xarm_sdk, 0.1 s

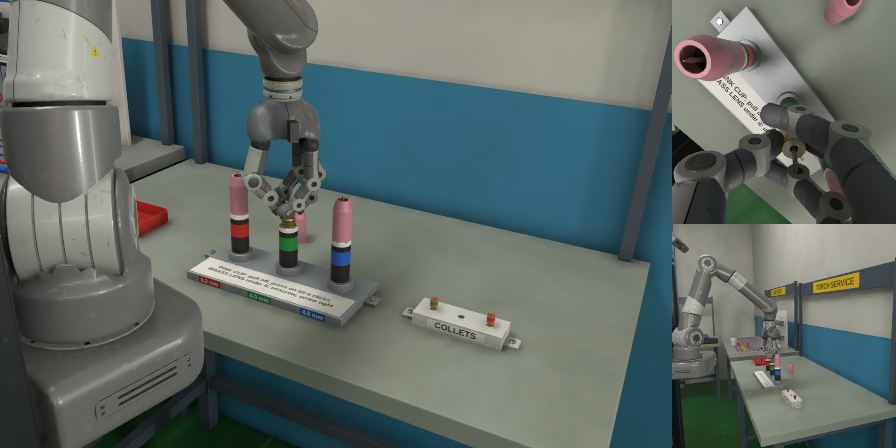R 482 116 146, 0 -1 -100, 87 -50 0, 15, tips 0 -11 173, 30 -12 169, 0 27 179, -30 -9 170. Camera -243 -601 570, 70 58 -41, 65 -76 3
arm.set_servo_cartesian([481.9, 115.6, 145.8, 179.8, 0.3, 60.1])
arm.set_gripper_position(81)
arm.move_thumb(0.0, -11.0, 172.7)
arm.move_index(30.3, -12.1, 169.1)
arm.move_middle(0.0, 26.8, 178.8)
arm.move_ring(-30.3, -8.7, 170.1)

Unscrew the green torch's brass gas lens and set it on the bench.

arm.set_servo_cartesian([483.7, 111.7, 146.7, 180.0, -0.2, 85.3])
arm.set_gripper_position(0)
arm.move_thumb(0.0, 14.1, 158.3)
arm.move_index(30.3, -11.7, 168.8)
arm.move_middle(0.0, -2.7, 168.2)
arm.move_ring(-30.3, -8.5, 169.8)
